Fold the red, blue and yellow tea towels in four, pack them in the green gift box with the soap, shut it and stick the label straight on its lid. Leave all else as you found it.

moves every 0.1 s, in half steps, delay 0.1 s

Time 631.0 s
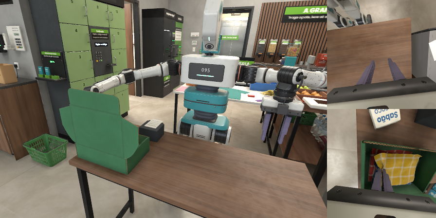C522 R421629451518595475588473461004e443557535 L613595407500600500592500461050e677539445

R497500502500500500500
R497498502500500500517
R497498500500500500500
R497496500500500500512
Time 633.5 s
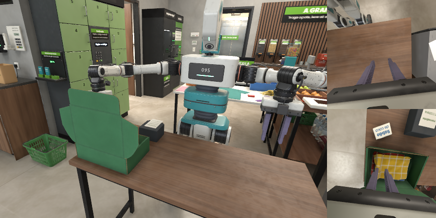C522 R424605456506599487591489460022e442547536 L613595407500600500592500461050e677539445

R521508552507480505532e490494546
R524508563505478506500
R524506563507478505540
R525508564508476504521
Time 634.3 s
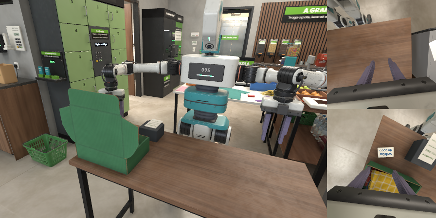C522 R433610480501600496599499489093e440547558 L613595407499600500592500461050e677539445

R517538545504482502513
R517536545503482500500
R515534542503484500500
R510522525503490500500
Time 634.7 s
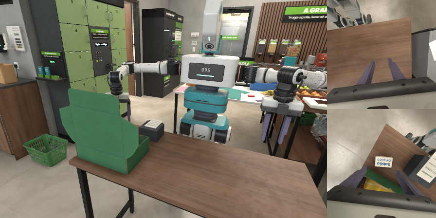C522 R436617489500600499600500501110e440548564 L613595407499600500592500461050e677539445

hold
hold
hold
R501524502
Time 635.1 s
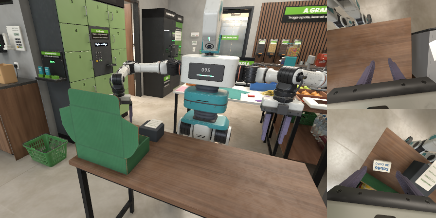C522 R438620492500600500600500506110e440548567 L613595407500600500592500461050e677539445

R502548503500500500497
R504558505
R504554505
R502544503
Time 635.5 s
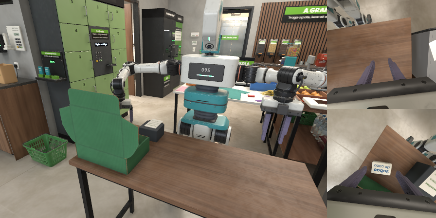C522 R438630493500600501600500506110e441550567 L613595407500600500592500461050e677539445

R500532500
R500526500
R501524502
R500514500
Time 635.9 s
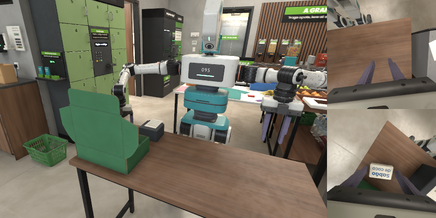C522 R439636493500600500600500506107e441551566 L613595407500600500592500461050e677539445

R500504500
R500500500
hold
R500500500500500500496
hold
R497500500
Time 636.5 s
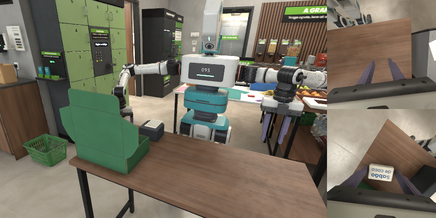C522 R439638493500600500600500506107e441552566 L613595407500600500592500461050e677539445

R497500500499500498500
R500500500499500498496
hold
R500500500500500500496
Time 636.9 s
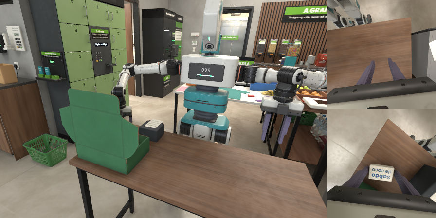C522 R438638493501600500600499506099e441552566 L613595407500600500592500461050e677539445

hold
R500500500500500500496
hold
R500500500500500500496
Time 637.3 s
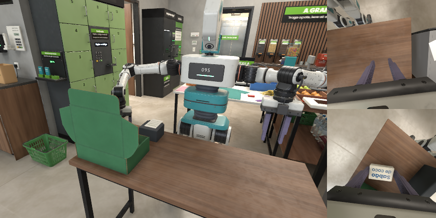C522 R438638493501600500600499506091e441552566 L613595407500600500592500461050e677539445

hold
R500500500500500500496
hold
R500500500500500500496
